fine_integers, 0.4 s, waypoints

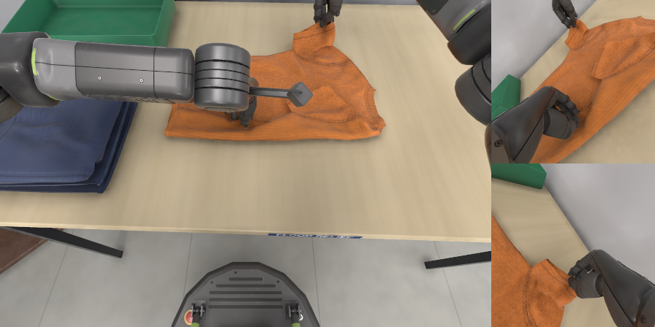R 757 -197 62, 1 0 -100, 89 46 1, 0, tips 16 50 121, 21 58 126, 4 52 124, -13 49 122, -27 51 109. L 482 -1 18, -4 1 -100, -99 15 4, 0, tips 16 -43 121, 21 -57 124, 4 -57 124, -13 -56 122, -28 -58 109. Base. Head 0 52. Camera 156 -1 434, 47 0 -88, 0 -100 0
75718,-19699,6173,16285,26805,62,0,1605,4969,12097,2122,5774,12646,369,5215,12382,-1273,4928,12158,-2733,5111,10885,48189,-63,1846,20311,-23645,-446,0,1617,-4259,12127,2115,-5698,12393,414,-5679,12378,-1271,-5567,12188,-2782,-5760,10878,0,0,0,10,8998

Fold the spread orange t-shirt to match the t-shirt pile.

75712,-19707,6178,16285,26799,51,17,1879,6908,11031,1941,3770,11804,408,4792,12173,-1273,4921,12159,-2726,5107,10886,48023,-51,1834,20302,-23649,-447,7,1796,-6093,11319,2043,-4409,12002,413,-5139,12219,-1271,-5464,12186,-2789,-5607,10879,15,4,-1,10,9006
